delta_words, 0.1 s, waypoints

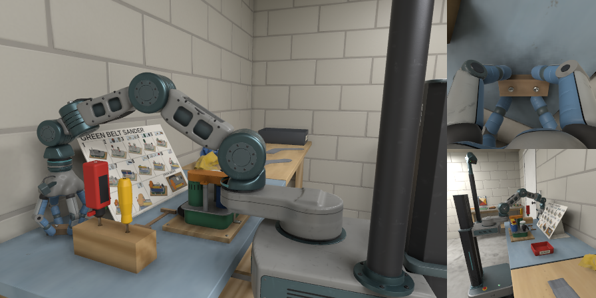R -439 349 767, 0 100 -1, -79 1 62, 53, tips 0 -36 157, 35 0 157, 0 36 157, -38 0 157. Base. Camera 370, 0 17 99, 100 -1 0

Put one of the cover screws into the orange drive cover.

R up 22 tipaway 0 close 1t500499500i501500500m500500500r501500500 B500500500
